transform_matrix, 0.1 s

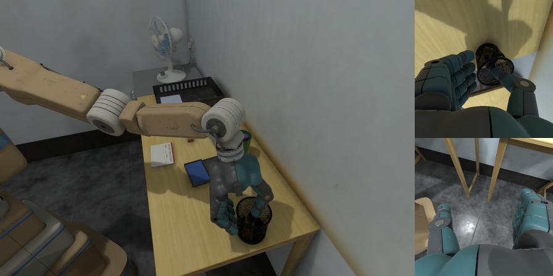R 613 -327 -18, 38 65 -66, 88 -48 3, 156, tips 0 -96 181, 43 93 184, 14 93 184, -14 93 184, -43 93 184. L 775 323 97, 24 -7 -97, 84 52 17, 41, tips 0 35 181, 43 -31 184, 14 -31 184, -14 -31 184, -43 -31 184. Camera 872 -4 614, -39 67 -63, 88 48 -4
right matrix: 0.298 0.877 0.376 0.613 0.589 -0.479 0.651 -0.327 0.751 0.028 -0.659 -0.018; gripper: 0.156; thumb: 0.000 -0.096 0.181; index: 0.043 0.093 0.184; middle: 0.014 0.093 0.184; ring: -0.014 0.093 0.184; little: -0.043 0.093 0.184
left matrix: -0.491 0.838 0.238 0.775 0.852 0.519 -0.066 0.323 -0.179 0.171 -0.969 0.097; gripper: 0.041; thumb: 0.000 0.035 0.181; index: 0.043 -0.031 0.184; middle: 0.014 -0.031 0.184; ring: -0.014 -0.031 0.184; little: -0.043 -0.031 0.184

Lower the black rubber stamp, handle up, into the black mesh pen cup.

right matrix: 0.297 0.877 0.377 0.613 0.590 -0.479 0.650 -0.327 0.751 0.029 -0.659 -0.018
left matrix: -0.492 0.838 0.237 0.775 0.852 0.519 -0.065 0.323 -0.178 0.170 -0.969 0.110; gripper: 0.040; thumb: 0.000 0.035 0.180; middle: 0.014 -0.032 0.184; ring: -0.014 -0.032 0.184
